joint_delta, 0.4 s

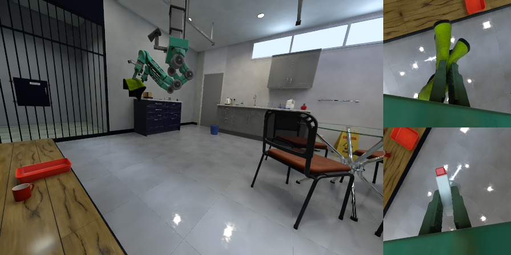R joints 7 -42 75 102 123 144 -57, 399 -283 1051, 40 -5 -92, -12 -99 0, 17. L joints 6 -48 82 97 53 -139 53, 401 280 1045, 38 4 -92, 11 -99 0, 7. Torso joints 289. Base. Camera 194 1595 879, -27 -94 -19, -96 26 7

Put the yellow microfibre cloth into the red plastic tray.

R500502502497499501499495 L501502500498502500496498 B603542452
